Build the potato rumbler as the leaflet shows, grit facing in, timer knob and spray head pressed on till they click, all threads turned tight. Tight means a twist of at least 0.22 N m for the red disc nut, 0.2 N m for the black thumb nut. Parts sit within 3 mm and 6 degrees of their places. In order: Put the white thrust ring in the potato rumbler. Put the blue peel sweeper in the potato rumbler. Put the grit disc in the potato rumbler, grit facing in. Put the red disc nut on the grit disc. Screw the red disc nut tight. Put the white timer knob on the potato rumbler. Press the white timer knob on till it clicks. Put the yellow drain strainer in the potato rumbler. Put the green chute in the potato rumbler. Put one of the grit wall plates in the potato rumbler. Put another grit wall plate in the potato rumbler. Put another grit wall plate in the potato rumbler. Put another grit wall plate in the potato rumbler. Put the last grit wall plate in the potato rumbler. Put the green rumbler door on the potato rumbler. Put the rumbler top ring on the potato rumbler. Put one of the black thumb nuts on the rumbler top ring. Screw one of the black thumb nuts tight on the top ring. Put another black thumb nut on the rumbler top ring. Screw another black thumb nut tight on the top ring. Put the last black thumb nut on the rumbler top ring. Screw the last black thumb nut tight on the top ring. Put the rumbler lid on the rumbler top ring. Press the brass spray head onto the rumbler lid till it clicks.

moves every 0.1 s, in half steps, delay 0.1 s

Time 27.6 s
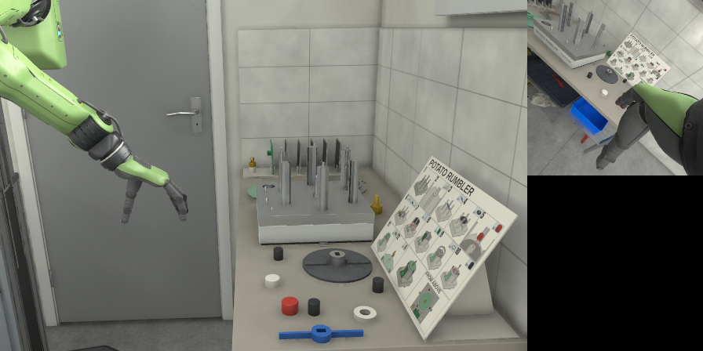C517 R440594485500600500597500523096t515488623i521606624m504606625r487607622e380495439

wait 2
Ri501500500r500489501
Ri502500500m501500500r500458494
Rm502500500r502436467
Rm502500500r503449447
Ri501500500r502477457
Rr501496479
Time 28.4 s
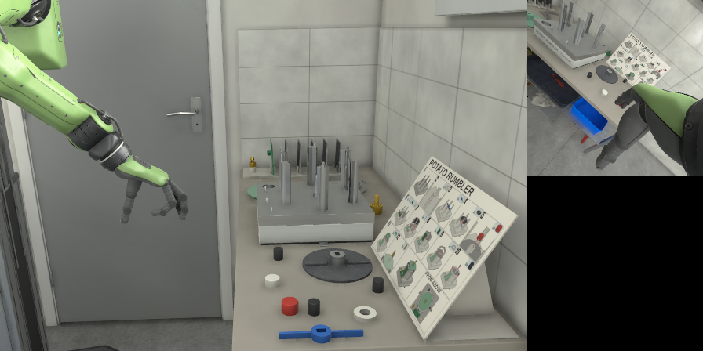C517 R440594485500600500597500523096t515488623i523606624m506606625r489543591e380495439

Rr500499493
Rt500501500i500499500m500499500r500500495
R502506490502500500500t500509501i500488501m500491500r500501496
R506516472504498502500t500511501i500485501m500488500
R511528446508496504500t500515501i500487500m500488500
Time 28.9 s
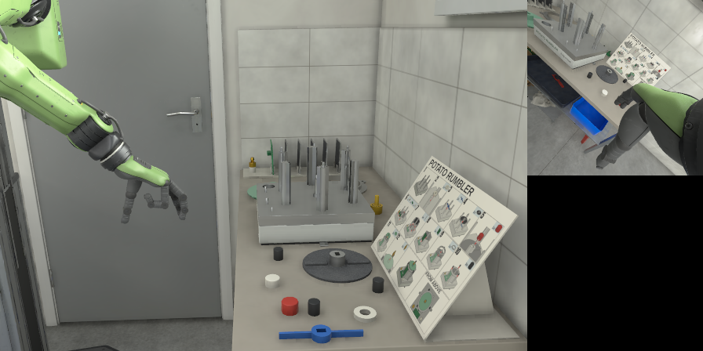C517 R440594485500600501597500523096t515490624i524602625m506604625r490540567e380495439

R511534422512496504500t500512500i500496500m500488500
R509532404512498506500t500506500i500495500m500495500
R503522396512498506500t500504500m500495500
R499512390510500506500t500506500i500497500m500499500
R492502382510502504500t501517499i500494500m500493499r500500498
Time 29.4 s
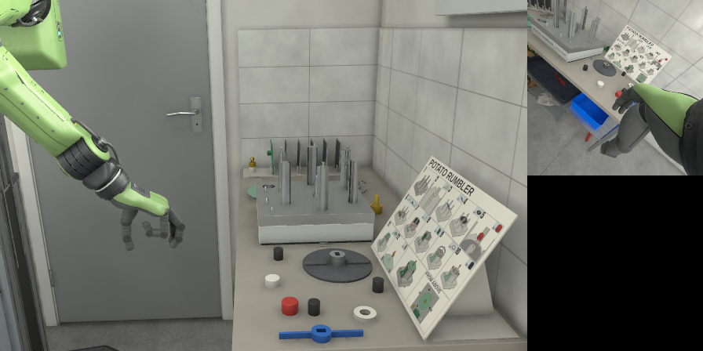C517 R442601462495599511596502526066t515506624i524586625m506588625r490540566e380494439

R488494376506504502500t500505500i500497500m500497500r500500499
R482486374504506502500t500496500i500501500m500499500r500500501
R480480374500510502500i500503500r500500501
R476476376496514500500
R474472378494516500500
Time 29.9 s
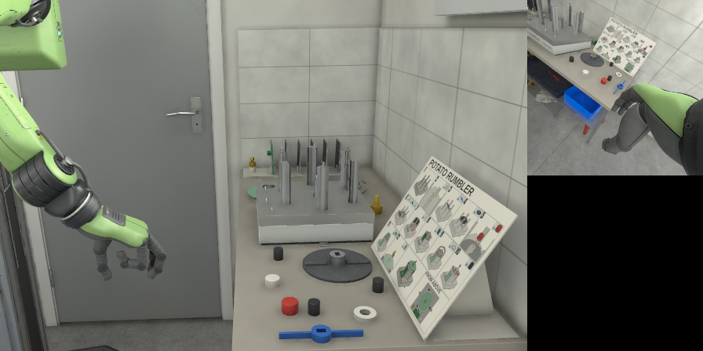C517 R438598430494599515598503521061t515509624i524586625m506585625r490540566e378496439

R470468382492518498500t500499500
R466464382490518498500
R460462385488520498500
R455460389488522498500
R451458393486524498500
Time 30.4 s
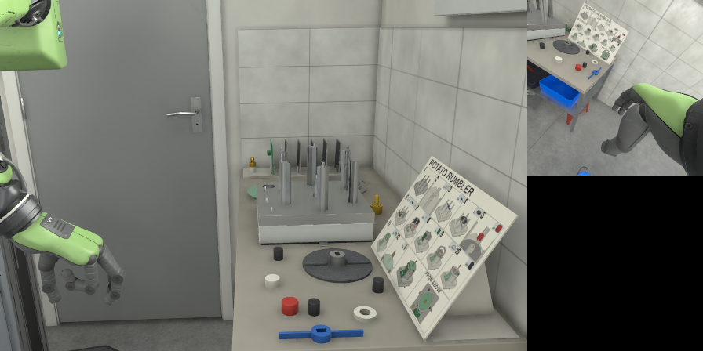C517 R429589398497600509600502504063t515508624i524586625m506586625r490540566e375498439

R453460411488520498500
R459466433490516498500
R475480460494510498500
R490492482
hold
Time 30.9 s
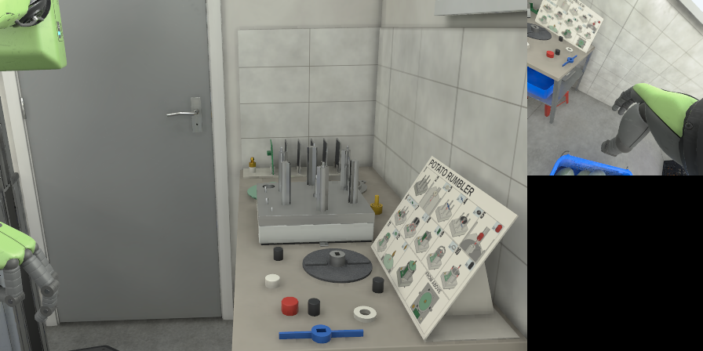C517 R420581380500600501599500489063t515508624i524586625m506586625r490540566e374500439

hold
R500500502
B503500504
B512500515
B523501530
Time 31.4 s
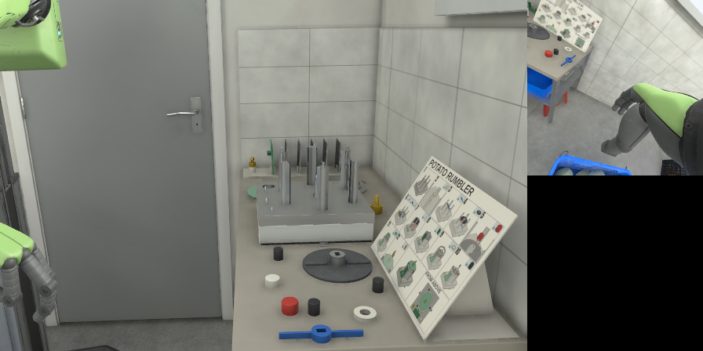C517 R423581381500600501600500491063t515508624i524586625m506586625r490540566e377500440

R512500504 B535501545
B544502556
R512500506 B552503566
B557504573
R500498504 B560504575
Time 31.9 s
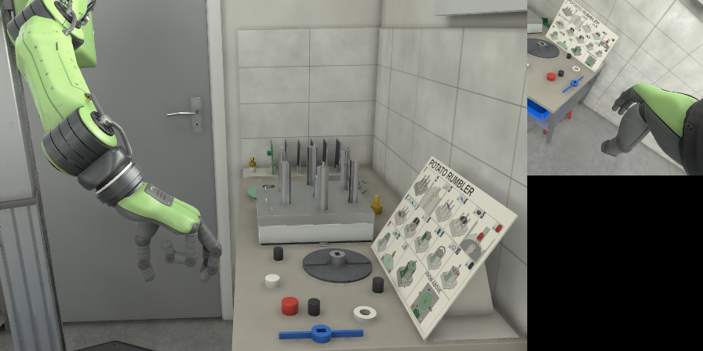C517 R475582406500600501600500509063t515508624i524586625m506586625r490540566e412500453

B559504574
B556504571
B551503565
B544503554
R492496496 B535502544
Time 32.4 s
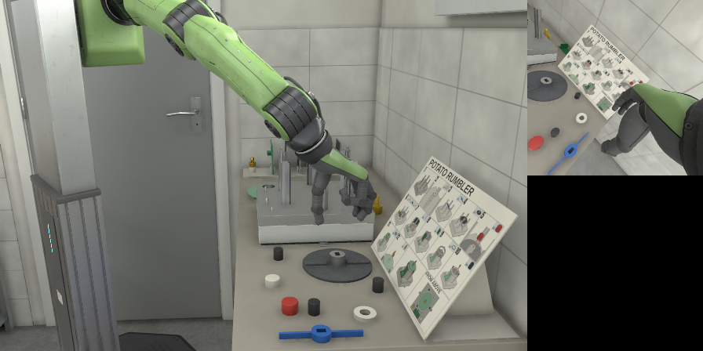C517 R541582461499600500593501536063t515508624i524586625m506586625r490540566e472500492

B524501529
R492498494 B512501513
R490500490
R492500490
hold
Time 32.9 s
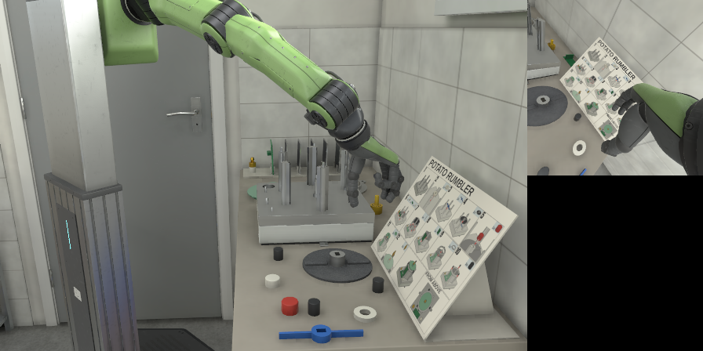C517 R551581473500600501591500541063t515508624i524586625m506586625r490540566e481500501

hold
hold
hold
hold
hold
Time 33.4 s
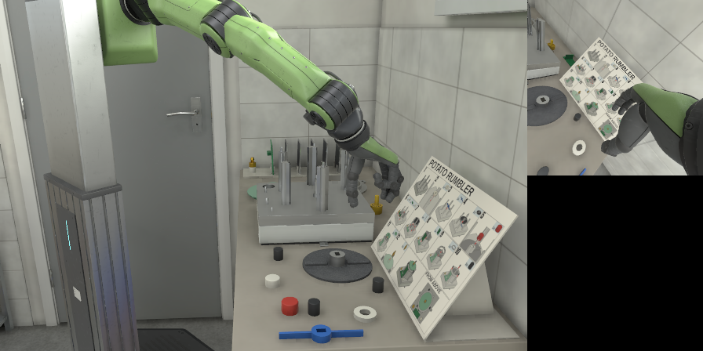C517 R551581474500600501591500541063t515508624i524586625m506586625r490540566e481500501

R496500496
R496500496500502500500
R498500496
hold
hold
hold
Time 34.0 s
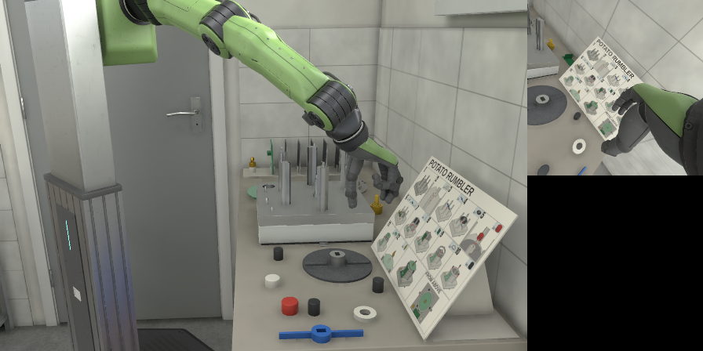C517 R550581473500600501592500540063t515508624i524586625m506586625r490540566e481501501

hold
R500506502
R500516502e500514500
R500526500e500526500
R500536498e500536500
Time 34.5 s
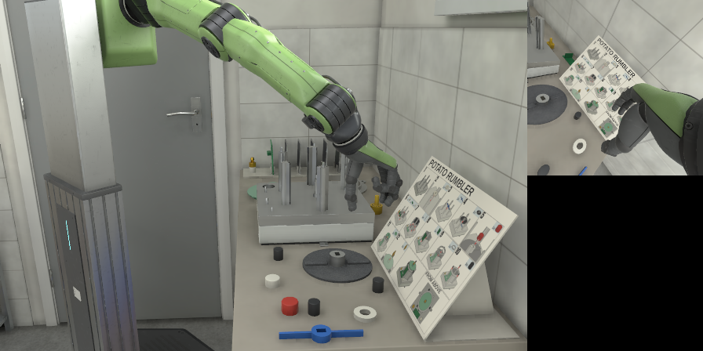C517 R550585473500600501592500540063t515508624i524586625m506586625r490540566e481503501

R500546500e500544500
R500554500e498548500
R500556500e498548498
R500552500e498548500
R502548500e500546500
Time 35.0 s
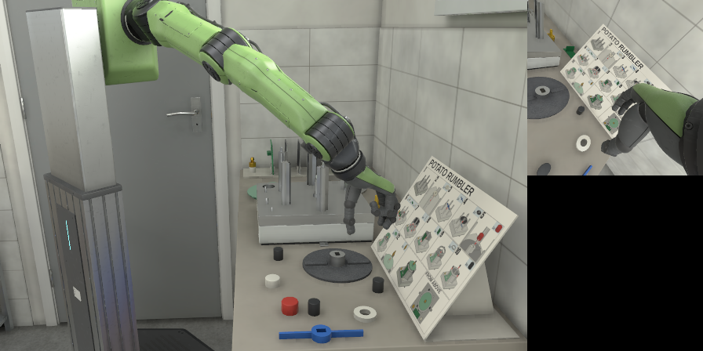C517 R550597473500600500592500540063t515508624i524586625m506586625r490540566e481514501

R502548498e500546500
R502548498e500546500
R502546498e500546500
R502548500e500546500
R502548500e500546500
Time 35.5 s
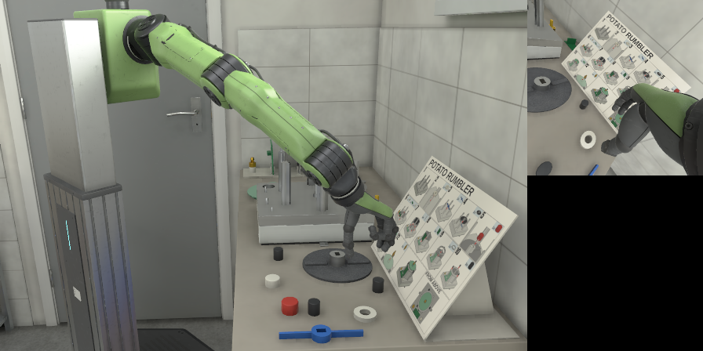C517 R550611473500600500592500540063t515508624i524586625m506586625r490540566e481529501

R502546500e500544500
R502546498e500546500
R500546498e500546500
R500548498e500546500
R500548498e500546500
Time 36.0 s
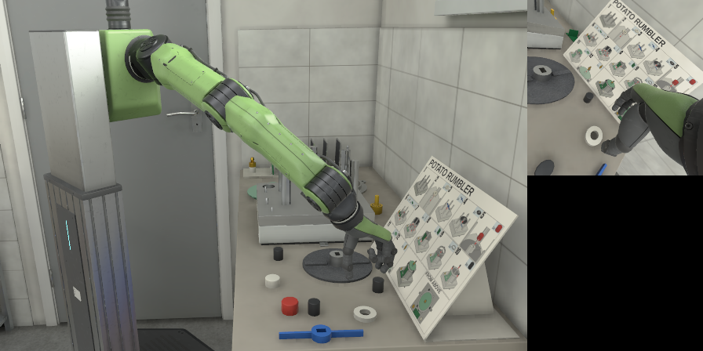C517 R550623473500600500592500540063t515508624i524586625m506586625r490540566e481541501

R502548500e500546500
R502544500e502544500
R502534500e504542502
R500522498e502528502
R500510500
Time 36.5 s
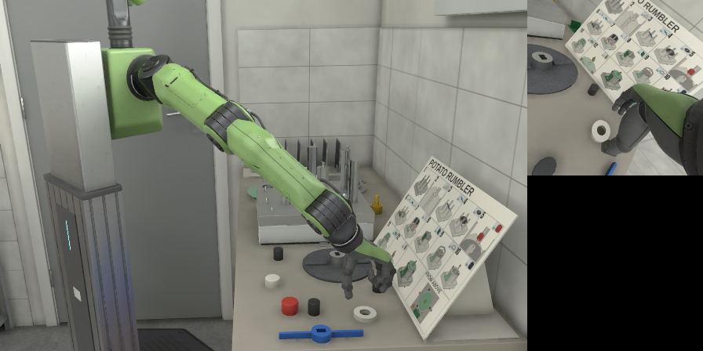C517 R551633472500600501592500540063t515508624i524586625m506586625r490540566e481552501

hold
hold
hold
hold
R498506504
R496514506500502500500
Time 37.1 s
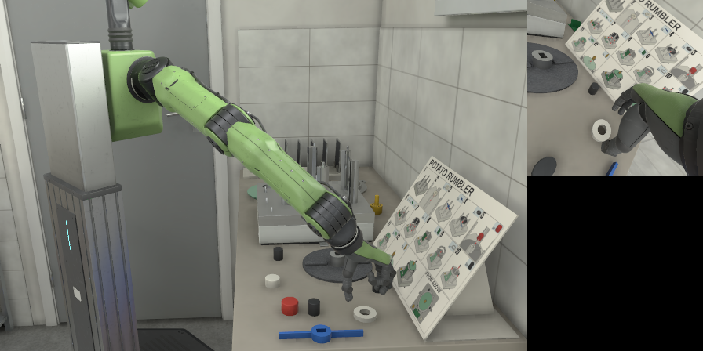C517 R551633473500600500592500540063t515508624i524586625m506586625r490540566e481552501

R496522508500506500500
R498528506500510500500
R498532506500516500500
R498534502500520500500
R500528500500520500500
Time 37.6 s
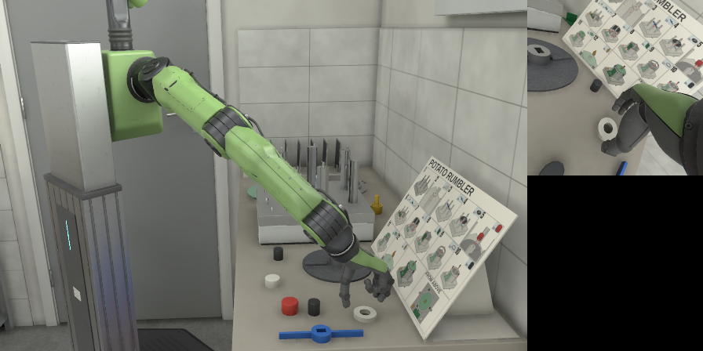C517 R550640474500600501595500532063t515508624i524586625m506586625r490540566e479554500

R500520500500514500500
R500510500500508500500
hold
R500498500
Rt500505500i500496500m500496500
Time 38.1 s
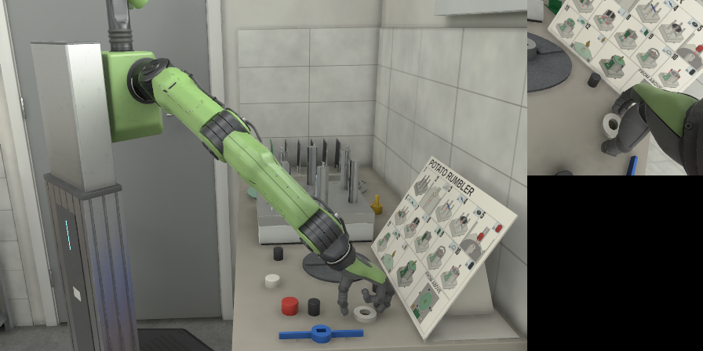C517 R550644474500600501597500523063t515508624i524586625m506586625r490540566e478555500

Ri500495500m500495500
Rt500505500i500495500m500495500
Rt500504500i500495500m500495500
Rt500504500i500495500m500495500
Rt500504500i500495500m500495500
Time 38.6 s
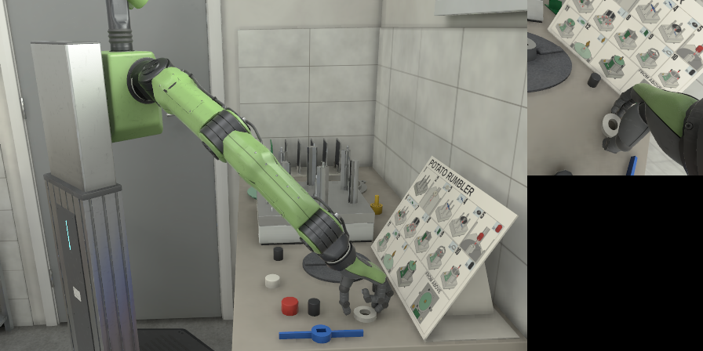C517 R550644474500600501597500523049t515515624i524578625m506578625r490540566e478555500

Rt500504500i500495500m500495500
Rt500504500i500495500m500495500
Rt500504500i500495500m500495500
Rt500504500i500495500m500495500
Rt500504500i500495500m500495500
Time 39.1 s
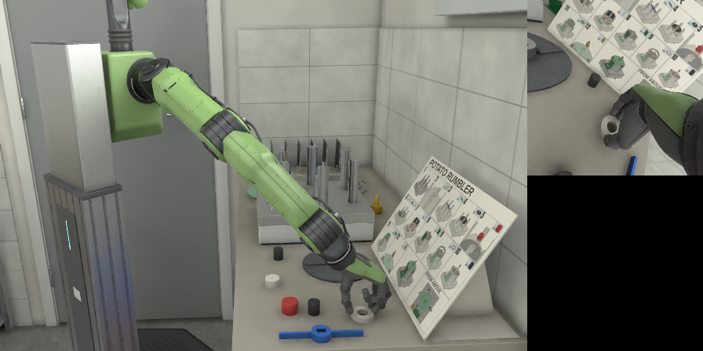C517 R550644474500600501597500523035t515520624i523571625m506571625r490540566e479555500

Rt500504500i500495500m500495500
Rt500504500i500495500m500495500
Rt499500500i500495500m501500500
Ri500495500
Ri500495500
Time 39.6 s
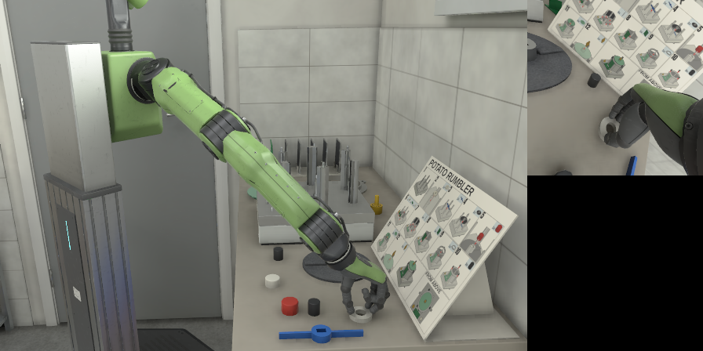C517 R550644474500600501597500523030t515521625i524564626m507568626r490540566e479555500

Rt501507499i500498499m500496499
Rt501516497i499495498m499492498r500500497
Rt502523494i498491496m499489496
Rt502521495i498491497m499490496r500500497
Rt502518496i499493498m500491497r500500497
